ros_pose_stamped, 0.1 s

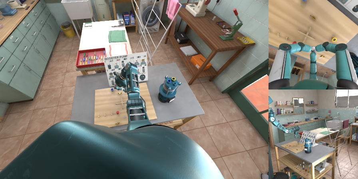R 414 374 190, 0 1 -100, 69 -72 -1, 14, tips 0 -15 136, 14 8 136, -13 7 137. Base. Head 34 57. Camera 88 39 900, 45 31 -84, 56 -83 0
pose: {position: {x: 0.4142, y: 0.3738, z: 0.1898}, orientation: {x: -0.928, y: -0.373, z: 0.000, w: 0.003}}
gripper: {position: 0.0138}
thumb: {thumb_x: 0.0000, thumb_y: -0.0149, thumb_z: 0.1364}
index: {index_x: 0.0137, index_y: 0.0079, index_z: 0.1362}
middle: {middle_x: -0.0129, middle_y: 0.0074, middle_z: 0.1367}
base: {forward: 0.0000, left: 0.0000, turn_left: 0.000}
head: {pan: 0.600, tilt: 0.999}

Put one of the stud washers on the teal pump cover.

pose: {position: {x: 0.4442, y: 0.3336, z: 0.2137}, orientation: {x: -0.955, y: -0.295, z: -0.001, w: -0.001}}
gripper: {position: 0.0000}
thumb: {thumb_x: 0.0000, thumb_y: -0.0123, thumb_z: 0.1344}
index: {index_x: 0.0088, index_y: 0.0050, index_z: 0.1325}
middle: {middle_x: -0.0081, middle_y: 0.0046, middle_z: 0.1335}
base: {forward: -0.0001, left: 0.0000, turn_left: 0.000}
